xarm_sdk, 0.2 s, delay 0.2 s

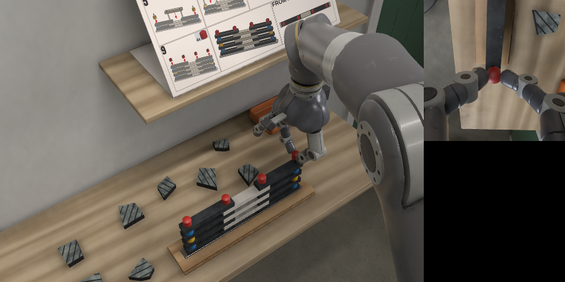R 669 -1 150, 2 1 -100, 92 40 2, 13, tips 0 -19 175, 30 100 175, 0 17 177, -30 95 176. Base. Camera 64 249 847, 69 -7 -72, -17 -98 -6
arm.set_servo_cartesian([668.8, -1.5, 149.5, 178.9, 0.0, 113.6])
arm.set_gripper_position(71)
arm.move_thumb(0.0, -19.1, 175.4)
arm.move_index(30.3, 99.8, 174.7)
arm.move_middle(0.0, 16.9, 177.3)
arm.move_ring(-30.3, 95.2, 176.2)
base.move(0.0, 0.0, 0.0)

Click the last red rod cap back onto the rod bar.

arm.set_servo_cartesian([667.7, -2.0, 146.1, 178.9, 0.0, 113.6])
arm.set_gripper_position(2)
arm.move_thumb(0.0, 10.1, 160.4)
arm.move_index(30.3, 99.3, 174.2)
arm.move_middle(0.0, -25.3, 152.3)
arm.move_ring(-30.3, 96.7, 175.0)
base.move(-0.1, 0.1, 0.0)
